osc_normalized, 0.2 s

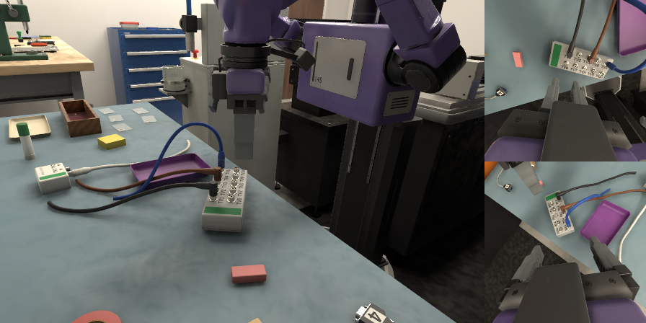R 498 118 944, 40 53 -75, 75 -66 -7, 94. L 577 298 928, -1 0 -100, -44 -90 0, 26. Camera 799 707 1115, -43 -80 -41, -89 46 3

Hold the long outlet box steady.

[0.074, 0.107, -0.131, 0.047, -0.110, 0.133, -1.00, 0.101, -0.061, -0.085, -0.004, -0.004, -0.068, 0.44]
